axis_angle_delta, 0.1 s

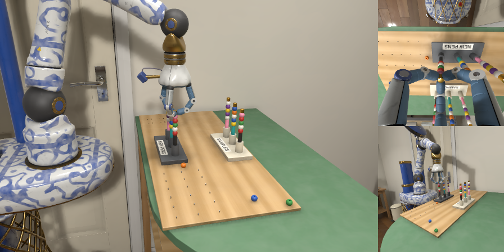R 421 -70 153, 0 -1 -100, 49 87 -1, 8, tips 0 -13 132, 10 6 133, -10 6 132. Base. Camera 275 -876 446, 21 90 -37, 97 -22 1

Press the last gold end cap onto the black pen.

position: 0.0 0.0 0.3; gripper: 0.0; thumb: 0.0 0.2 -0.2; index: -0.4 -0.2 -0.3; middle: 0.4 -0.2 -0.3
base: 0.0 0.0 0.0
